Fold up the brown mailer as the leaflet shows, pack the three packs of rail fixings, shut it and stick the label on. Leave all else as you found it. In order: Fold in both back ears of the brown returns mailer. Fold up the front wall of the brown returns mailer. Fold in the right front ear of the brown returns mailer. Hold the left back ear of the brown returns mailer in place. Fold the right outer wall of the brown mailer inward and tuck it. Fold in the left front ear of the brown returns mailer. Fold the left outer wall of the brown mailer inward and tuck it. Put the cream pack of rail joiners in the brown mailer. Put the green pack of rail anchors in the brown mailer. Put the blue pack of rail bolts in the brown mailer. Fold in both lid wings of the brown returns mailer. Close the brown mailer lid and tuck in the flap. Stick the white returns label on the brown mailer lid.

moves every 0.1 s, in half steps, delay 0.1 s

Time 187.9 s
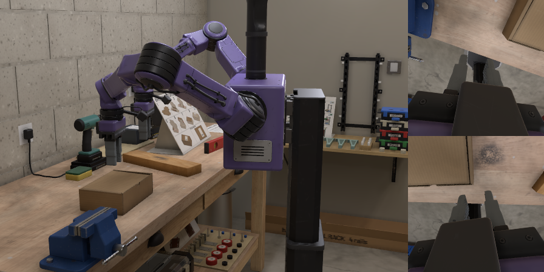C513 R445604699500600500516500599030e507516745 L432604616500600501519499598029e472527545

hold
hold
hold
B500500497
R500500500 B500500491
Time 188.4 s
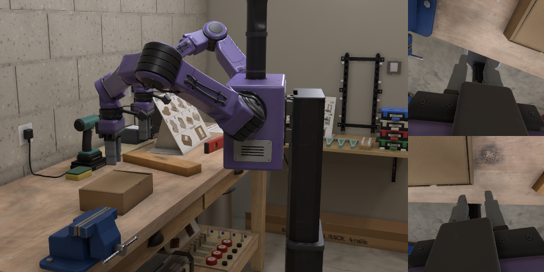C513 R445604699500600500517500599030e508516745 L431604615500600500517500599029e472527545

B500500483
L501500501 B500500476
L501500504 B500500469
B500500462
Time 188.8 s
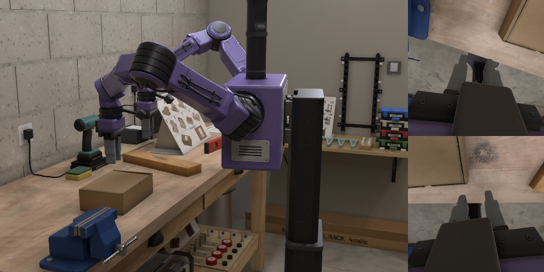C513 R449604705500600500522500597030e514516747 L430604622500600500523500597029e467527550

R501500501 B500500456
B500500450
B500500444
R500500500 B500500435
